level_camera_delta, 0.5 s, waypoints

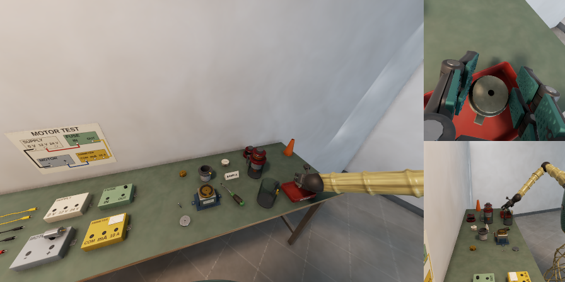R 540 662 578, 33 67 67, 89 0 -45, 50. Base. Camera 1619, 0 56 83, 100 0 0

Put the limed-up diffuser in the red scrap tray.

R506506500500501500490 B500500500
